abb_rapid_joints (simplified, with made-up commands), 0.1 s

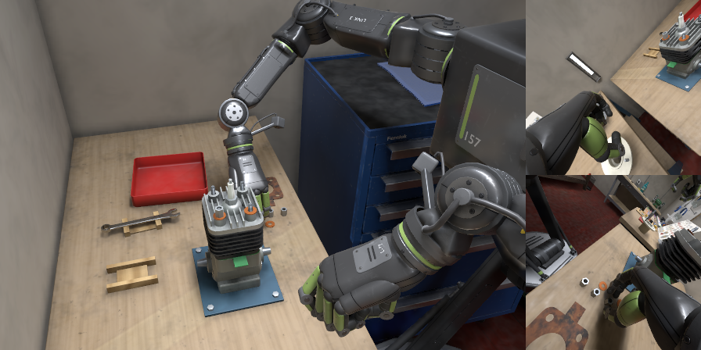R joints 91 74 -124 95 135 -49 -96, 370 -336 23, 1 3 -100, 4 100 3, 22, tips 15 28 124, 24 65 125, 6 65 125, -10 41 66, -22 39 60. L joints 100 54 -93 128 67 -68 57, 435 135 233, 0 0 -100, -92 39 0, 18, tips 17 -23 106, 17 -70 108, 6 -44 74, -10 -40 66, -21 -39 60. Torso joints 431. Base. Camera 666 440 706, -31 -76 -57, -93 38 0
T_ROB_R: MoveAbsJ [90.5,73.7,-124.4,94.9,135.5,-49.3,-96.2], v10, fine, tool0;
T_ROB_R: g_MoveTo 22.1;
T_ROB_R: Set_thumb [15.4,27.9,124.0];
T_ROB_R: Set_index [24.2,65.4,125.2];
T_ROB_R: Set_middle [6.4,64.7,125.1];
T_ROB_R: Set_ring [-9.8,40.7,65.8];
T_ROB_R: Set_little [-21.6,39.3,59.6];
T_ROB_L: MoveAbsJ [100.3,54.1,-93.3,127.7,67.4,-67.9,56.5], v10, fine, tool0;
T_ROB_L: g_MoveTo 18.3;
T_ROB_L: Set_thumb [17.0,-23.5,106.4];
T_ROB_L: Set_index [17.3,-69.7,107.5];
T_ROB_L: Set_middle [6.5,-43.8,74.1];
T_ROB_L: Set_ring [-9.7,-40.4,65.8];
T_ROB_L: Set_little [-21.0,-39.3,59.5];
Set_torso [430.9];
Set_base [0.0,0.0,0.0];

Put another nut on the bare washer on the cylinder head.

T_ROB_R: MoveAbsJ [89.7,73.3,-124.2,94.2,136.0,-48.9,-97.0], v40, fine, tool0;
T_ROB_R: g_MoveTo 15.8;
T_ROB_R: Set_thumb [15.4,30.4,123.9];
T_ROB_R: Set_index [24.2,61.4,125.2];
T_ROB_R: Set_middle [6.4,59.7,125.1];
T_ROB_R: Set_ring [-9.9,40.7,65.4];
T_ROB_R: Set_little [-20.6,38.8,59.2];
T_ROB_L: g_MoveTo 18.5;
T_ROB_L: Set_thumb [17.2,-22.9,106.5];
T_ROB_L: Set_index [17.3,-69.8,107.5];
T_ROB_L: Set_middle [6.5,-43.9,73.6];
T_ROB_L: Set_little [-20.7,-39.3,59.7];
Set_base [0.0,-0.1,0.0];
